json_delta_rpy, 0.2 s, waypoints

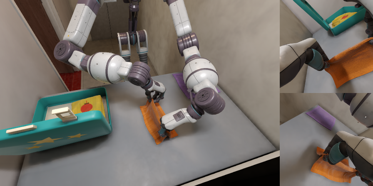R 630 -82 90, -1 -10 -99, 6 99 -10, 0, tips 20 43 153, 27 64 155, 6 63 153. L 831 -93 91, 0 -10 -100, -3 99 -10, 0, tips 19 -44 154, 25 -65 155, 5 -64 154. Base. Camera 1044 -305 690, -61 21 -76, 31 95 2

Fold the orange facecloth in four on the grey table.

{"right": {"position": {"x": 0.3, "y": 3.4, "z": 17.2}, "rotation": {"roll": -5.2, "pitch": -0.3, "yaw": 0.0}, "thumb": {"thumb_x": 4.6, "thumb_y": 26.4, "thumb_z": -9.7}, "index": {"index_x": 1.8, "index_y": -17.9, "index_z": -7.8}, "middle": {"middle_x": 0.0, "middle_y": -5.5, "middle_z": -2.5}}, "left": {"position": {"x": -0.1, "y": 2.5, "z": 15.2}, "rotation": {"roll": -5.1, "pitch": 0.2, "yaw": 0.0}, "thumb": {"thumb_x": 5.5, "thumb_y": -29.3, "thumb_z": -10.6}, "index": {"index_x": 3.5, "index_y": 20.9, "index_z": -7.9}, "middle": {"middle_x": 1.0, "middle_y": 8.0, "middle_z": -4.0}}}
